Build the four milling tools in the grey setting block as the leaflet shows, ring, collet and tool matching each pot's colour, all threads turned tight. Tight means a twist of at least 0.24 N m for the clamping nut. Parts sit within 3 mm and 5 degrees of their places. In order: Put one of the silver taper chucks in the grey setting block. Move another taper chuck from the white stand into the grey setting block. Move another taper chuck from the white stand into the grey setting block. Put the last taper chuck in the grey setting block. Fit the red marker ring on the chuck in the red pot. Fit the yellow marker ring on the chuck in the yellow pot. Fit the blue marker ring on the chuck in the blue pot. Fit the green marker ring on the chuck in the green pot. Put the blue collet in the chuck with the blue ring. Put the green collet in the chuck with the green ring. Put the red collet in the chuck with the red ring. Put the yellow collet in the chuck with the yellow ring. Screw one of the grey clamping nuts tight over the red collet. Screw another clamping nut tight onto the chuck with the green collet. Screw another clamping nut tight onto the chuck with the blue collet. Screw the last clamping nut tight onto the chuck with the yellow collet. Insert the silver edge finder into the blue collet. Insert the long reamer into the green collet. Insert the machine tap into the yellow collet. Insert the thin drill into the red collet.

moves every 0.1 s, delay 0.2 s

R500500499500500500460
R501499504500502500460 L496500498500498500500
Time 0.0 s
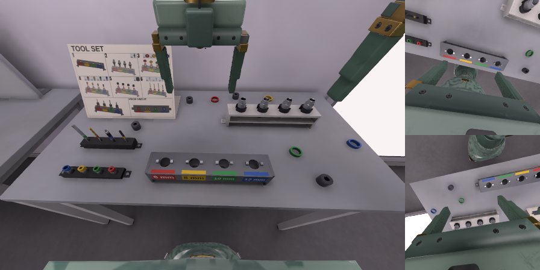C550 R560529290500600500400500498110e620507267 L498539310499600500600501501110e429495291 E500550

R503498510500505500460e499495497 L489501496500495500500
R506502519500510500474e500494495 L480502495500490500500
R510509528500514500500e500497497 L472503493500486500500
R512515534500516499500 L468504491500484500500
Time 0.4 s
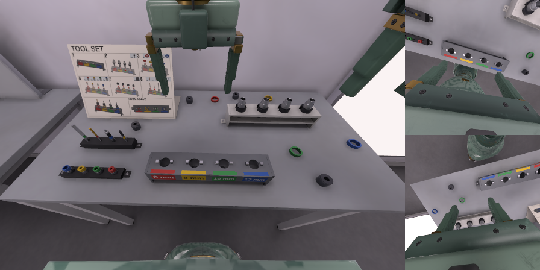C550 R561528292500600500400500502069e620506267 L496539309499600500600501504110e427495291 E500550

R513518537501518499500 L465504491500482500500
R512520537501519500500 L463504490499481500500
R513522537501519500500 L462504489499481500500
R513522536501519499500 L463504490500481501500
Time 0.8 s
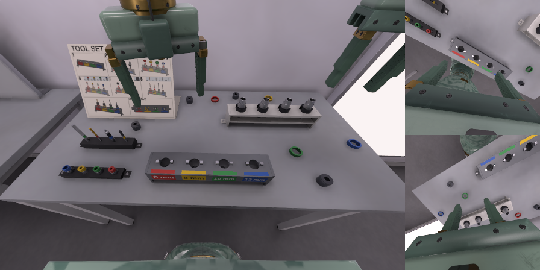C550 R565534306500600500403500524052e620507268 L483541306500600501596500527110e414497288 E500550

R513522536501519499500 L463504490500481501500
R513523536501519500500 L463505490499481500500
R512524536501519500500 L463505490499482500500
R512524536500519500500 L463504490500482501500
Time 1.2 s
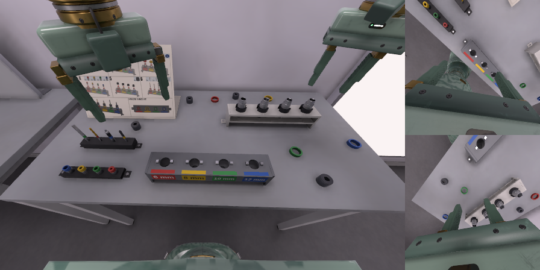C550 R571544324500600500416500554052e618511273 L465543301500600500583500556110e398500282 E500550

R513524536501519499500 L463504490500481501500
R513525535501519499500 L463504490500481501500
R511525534501519500500 L463504491500481500500
R511526534501519500500 L463504491500481500500
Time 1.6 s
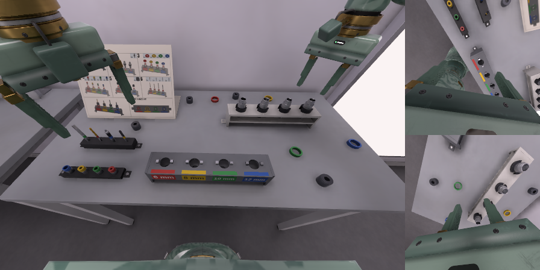C550 R576554340500600500434500575052e615516280 L449545297500600500564500577110e385505272 E500550

R512526534501519499500 L463505490499481501500
R511526532501518499500 L463504490499482501500
R510526528501517500500 L462504490500481501500
R507522521501513500500 L462504490500481501500
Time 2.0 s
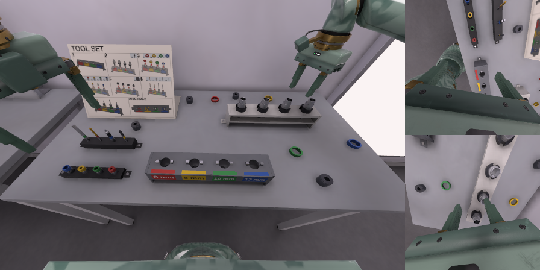C550 R581565354500600499457501591052e609522288 L434548293500600500540500592110e374512260 E500550

R504517513501510500500 L463504490500481501500
R502511507501506500500 L462504490500481501500
L462504491500481501500
L464504491500482501500
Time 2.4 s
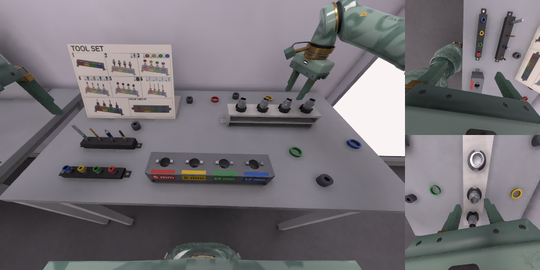C550 R584574362499600499475500597052e603527293 L418549289500600500513500599110e366520248 E500550

L467504491499484501500
L473503493499487501500
R500500500 L481502495500490501500
L489501497500494501500
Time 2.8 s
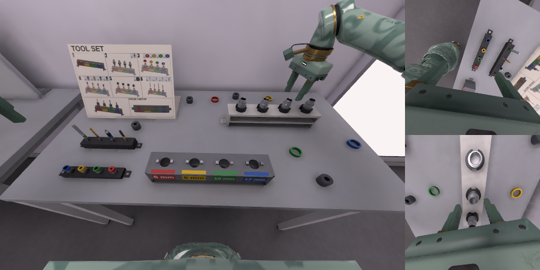C550 R584574363499600500475500597052e603528294 L403552285500600500487500599110e362530237 E500550

hold
L499499500
hold
hold
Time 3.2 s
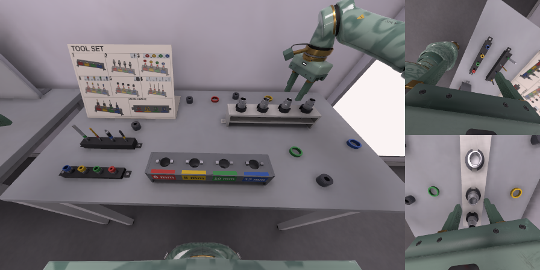C550 R584574363499600500475500597052e603528294 L399552284499600500480500598110e362533234 E500550

hold
hold
R500499499
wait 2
R500501500
R500510500
R500520501501500500500
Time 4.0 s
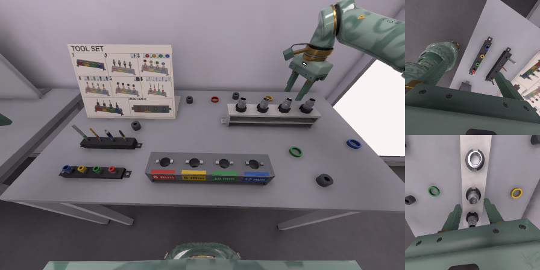C550 R584574363499600500475500597052e603528294 L399552284499600500480500598110e362533234 E500550

R500525501
R500525500
R500518499
R500508500
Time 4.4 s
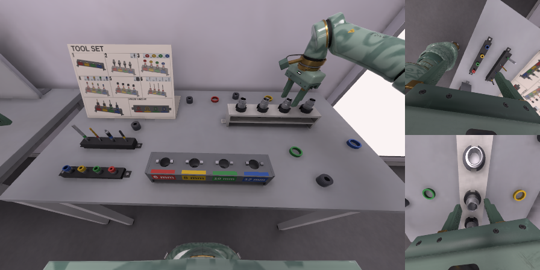C550 R584581363499600501475499597052e604532294 L399552284499600500480500598110e362533234 E500550

R500502500
hold
R500499499500500500460
R500499499500500500460
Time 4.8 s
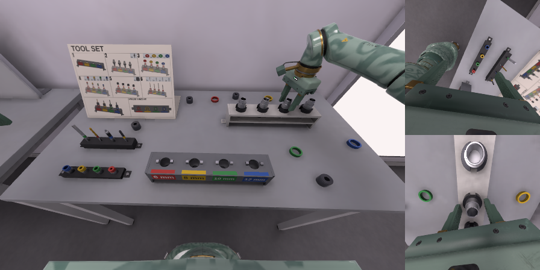C550 R584586364499600501475499597052e604534294 L399552284499600500480500598110e362533234 E500550

R500499500500500500462
hold
hold
hold
R500491500
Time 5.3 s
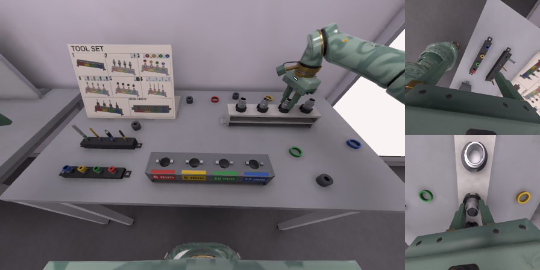C550 R584586364499600501475499597030e604534294 L399552284499600500480500598110e362533234 E500550

R500480500
R500465499
R498455498
R492453493
R485458486e502481494
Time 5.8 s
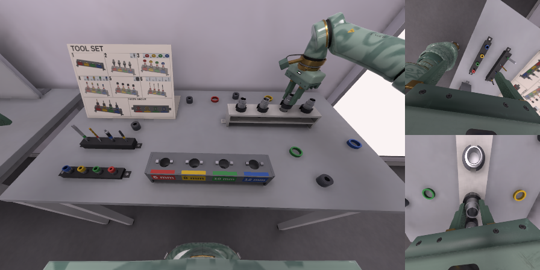C550 R584579363499600500475499597030e603530294 L399552284499600500480500598110e362533234 E500550

R476470476
R468481469
R463488465
R461491464
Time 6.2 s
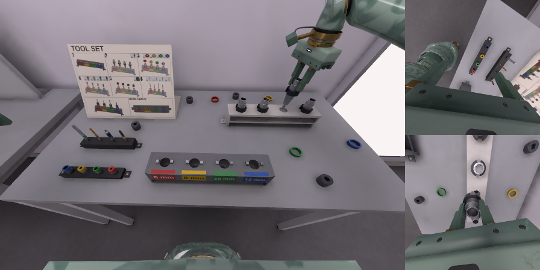C550 R578563358500600501475499597030e604522291 L399552284499600500480500598110e362533234 E500550

R462494464
R461495463
R461496463
R462497463
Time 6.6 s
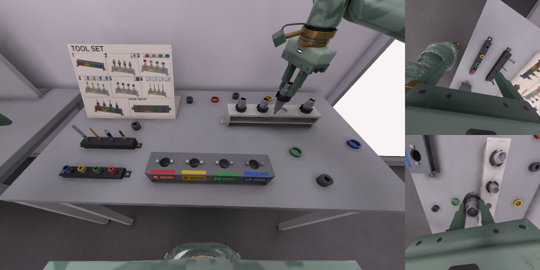C550 R562560343500600501475499597030e608521289 L399552284499600500480500598110e362533234 E500550

R461498463
R461499463e489506510
R461500463
R462501464
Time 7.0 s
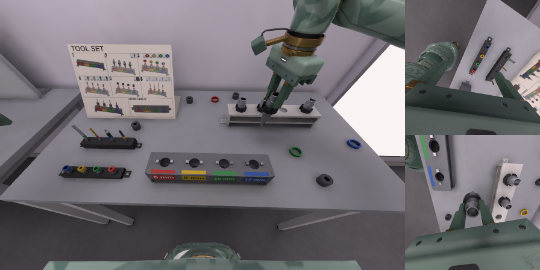C550 R546559327500600501475499597030e606522290 L399552284499600500480500598110e362533234 E500550

R461502463
R462503463
R465504466
R469507470
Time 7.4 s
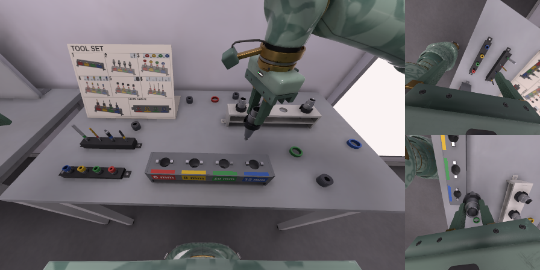C550 R530560312501600501475499597030e598524296 L399552284499600500480500598110e362533234 E500550

R477508477
R486508485
R493504493
R498501497
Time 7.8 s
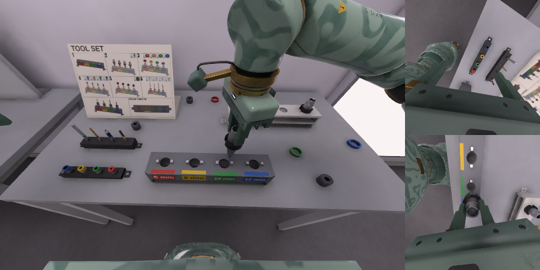C550 R518563300501600501475500597030e588526301 L399552284499600500480500598110e362533234 E500550

hold
R500498499
R500499500
R499506500
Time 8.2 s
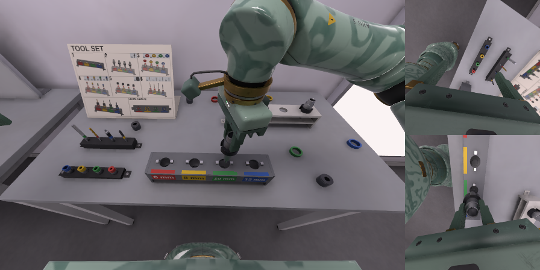C550 R516565298501600500475500597030e586528302 L399552284499600500480500598110e362533234 E500550

R499515500500501501500e500517502
R500523499e501523502
R501528499e503521500
R500529498e503518500
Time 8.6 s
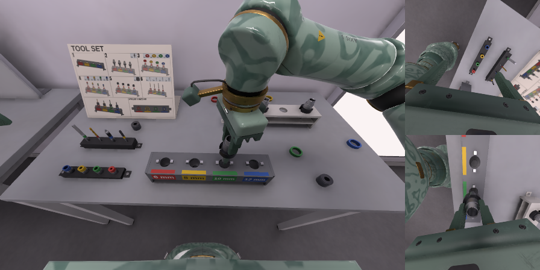C550 R516570298500600500476500597030e586531303 L399552284499600500480500598110e362533234 E500550

R500525498
R500518499
R500511499
R500505498
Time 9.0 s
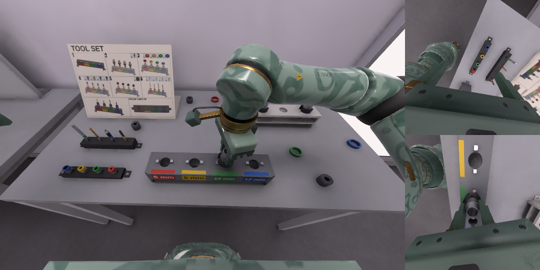C550 R516582298500600501476499597030e587540302 L399552284499600500480500598110e362533234 E500550

R500502499
R500501500
R500500501
R501502501
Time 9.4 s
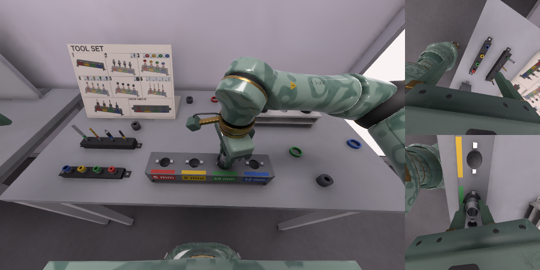C550 R516585299500600501476499597030e587542302 L399552284499600500480500598110e362533234 E500550

R501504500
hold
hold
hold
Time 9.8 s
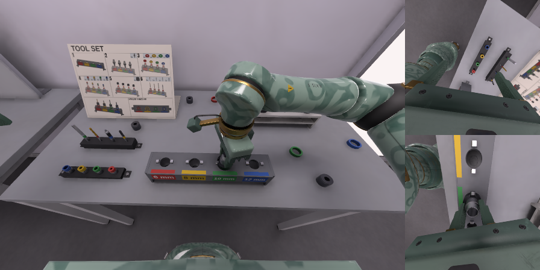C550 R516587299500600500476500597030e588543302 L399552284499600500480500598110e362533234 E500550

R500500500500500500522
hold
hold
hold
hold
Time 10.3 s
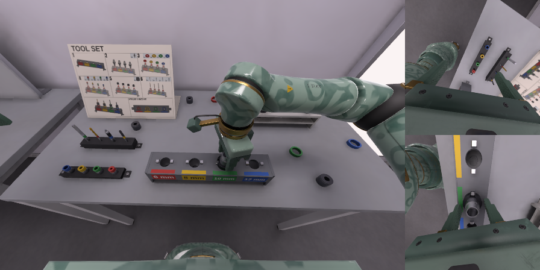C550 R516587300500600500476500597052e588543302 L399552284499600500480500598110e362533234 E500550

hold
R500490499
R501479500
R507470505
R516467511
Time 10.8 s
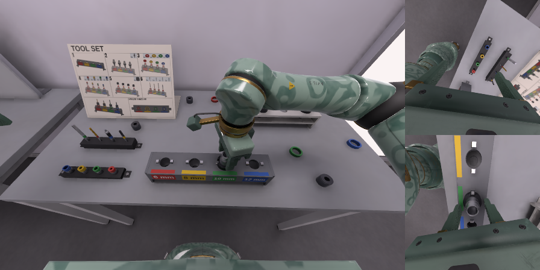C550 R516586300500600500476500597052e587542302 L399552284499600500480500598110e362533234 E500550

R529473519
R539483526
R544490530
R545492531e530494480
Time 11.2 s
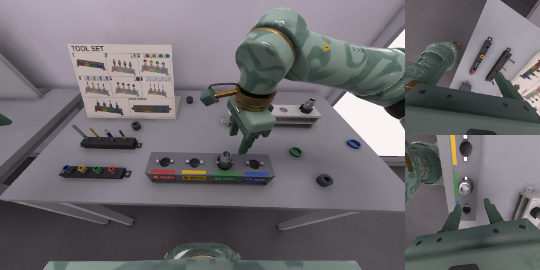C550 R525573306499600500476500597052e594533300 L399552284499600500480500598110e362533234 E500550

R545493531e528497480
R546495531
R546497531501500499500
R546498530
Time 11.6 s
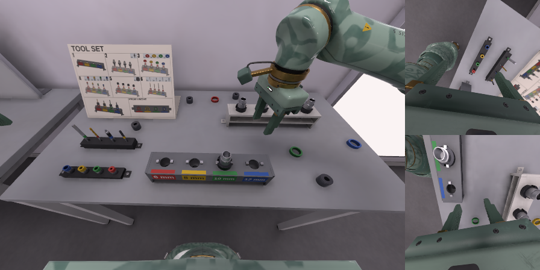C550 R544569319499600500476500597052e607531291 L399552284499600500480500598110e362533234 E500550

R546498531
R545499531
R545499531
R546500531
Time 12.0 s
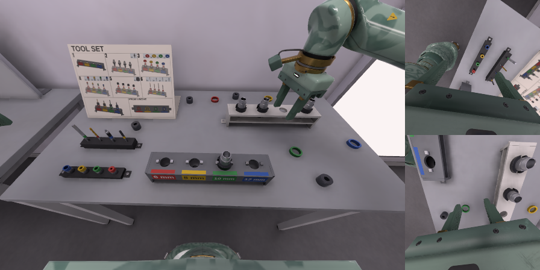C550 R563568332498600500476499597052e614528284 L399552284499600500480500598110e362533234 E500550

R546501531
R546502531
R545503530
R544504530
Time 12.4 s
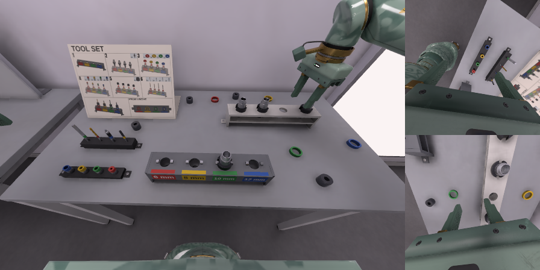C550 R582568346498600500476499597052e616527283 L399552284499600500480500598110e362533234 E500550

R541506528
R536508525
R527509519
R517509512
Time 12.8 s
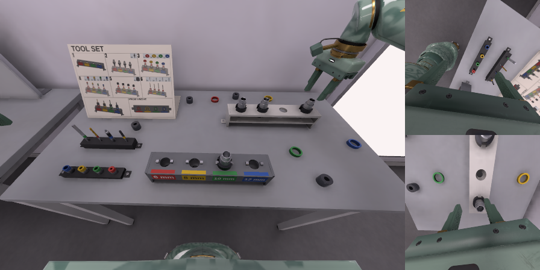C550 R600570358498600501476499597052e612526287 L399552284499600500480500598110e362533234 E500550

R508506505
R502502502500499499500
hold
hold
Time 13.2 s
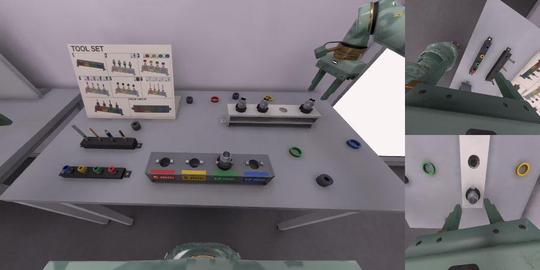C550 R606573363498600501476499597052e607528291 L399552284499600500480500598110e362533234 E500550

R500507500
R500516500
R500522500501500500500
R500523500
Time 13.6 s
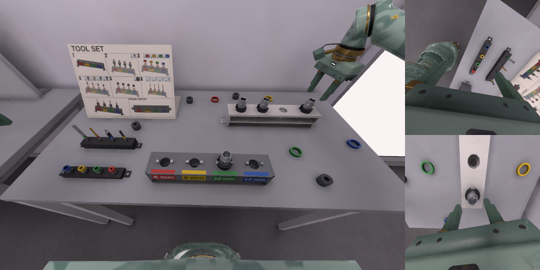C550 R606575363499600501475499597052e607528291 L399552284499600500480500598110e362533234 E500550

R500521499
R500516499
R500509500
R500505499
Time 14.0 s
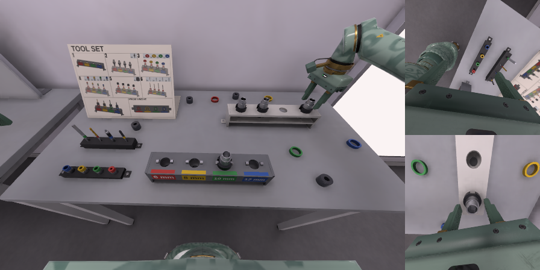C550 R606585363499600501475498597052e608533291 L399552284499600500480500598110e362533234 E500550

hold
hold
hold
R500499500500500500460
R500499500500500500460
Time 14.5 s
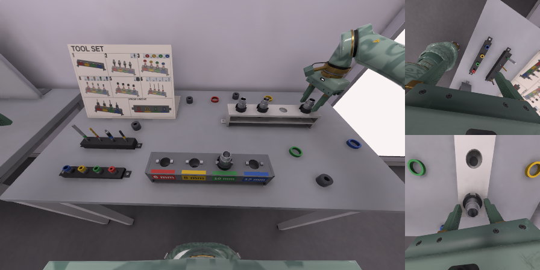C550 R606587363499600501475498597052e609535290 L399552284499600500480500598110e362533234 E500550

R500500500500500500460
R500500500500500500490
R500500500500500500490
R500500500500500500490
hold
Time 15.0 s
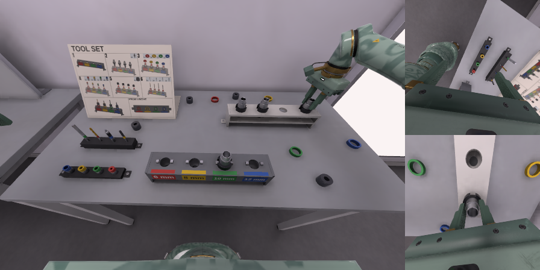C550 R606587364499600502475498597030e609535291 L399552284499600500480500598110e362533234 E500550

hold
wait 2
R500491500
R500480500
R500465499
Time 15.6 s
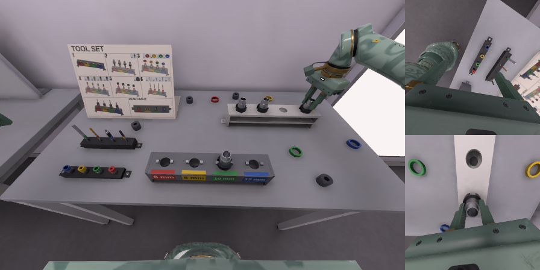C550 R606586363499600501475499597030e608535291 L399552284499600500480500598110e362533234 E500550

R498455498
R492453493
R484458486
R475469476
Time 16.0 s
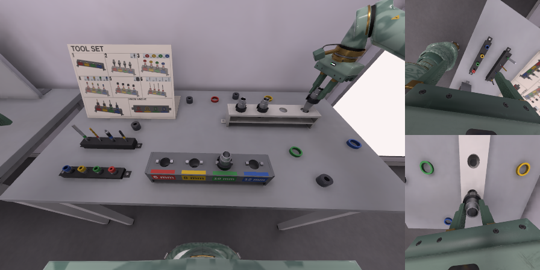C550 R606574363499600501475498597030e607528291 L399552284499600500480500598110e361533234 E500550

R467480468e520495480
R462488464e519502482
R461491464
R461493464
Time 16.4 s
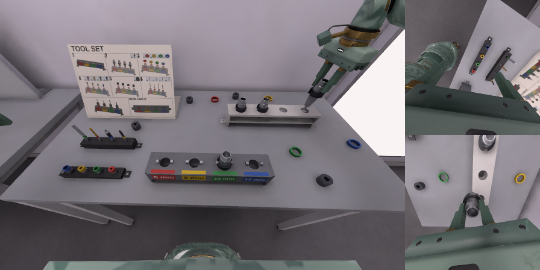C550 R595561352499600502475498597030e613522284 L399552284499600500480500598110e362533234 E500550

R461494464
R461495463
R461497463
R461498463
